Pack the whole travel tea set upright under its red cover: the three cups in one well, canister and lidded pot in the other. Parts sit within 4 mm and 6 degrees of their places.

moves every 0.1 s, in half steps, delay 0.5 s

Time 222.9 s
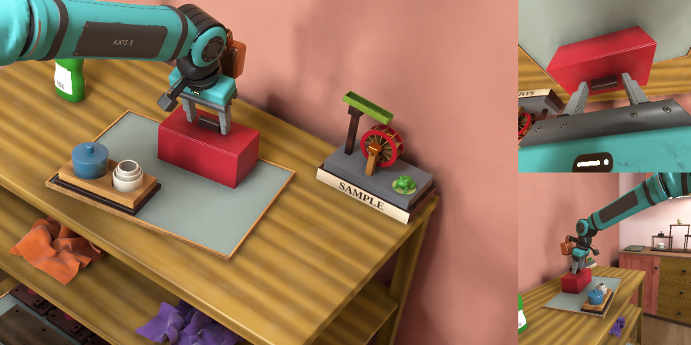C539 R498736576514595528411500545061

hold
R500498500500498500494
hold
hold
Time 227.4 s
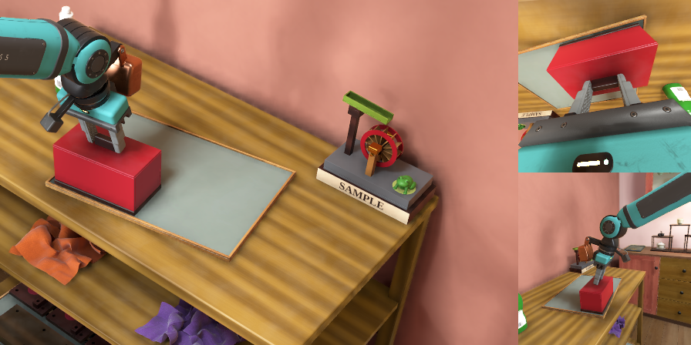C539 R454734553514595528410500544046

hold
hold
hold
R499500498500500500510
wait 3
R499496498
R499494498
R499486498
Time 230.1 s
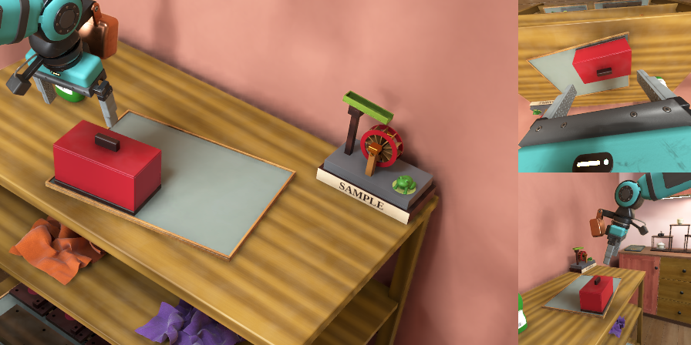C539 R446708541514595528410500544110

hold
hold
hold
hold
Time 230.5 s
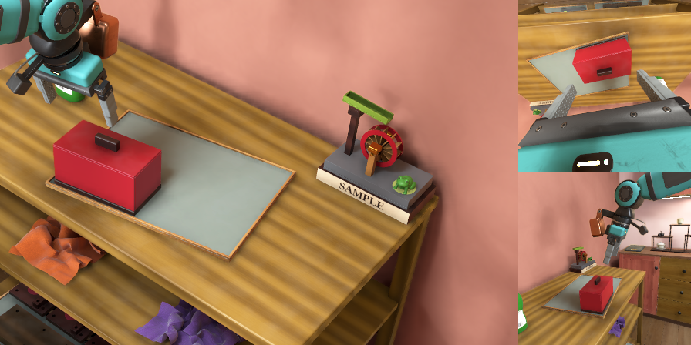C539 R446708541514595528410500544110

hold
hold
hold
hold
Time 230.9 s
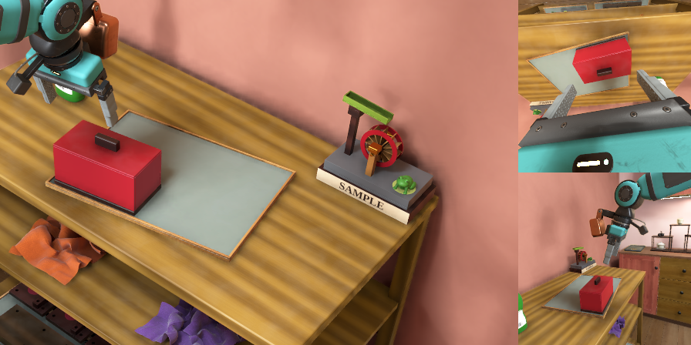C539 R446708541514595528410500544110

done
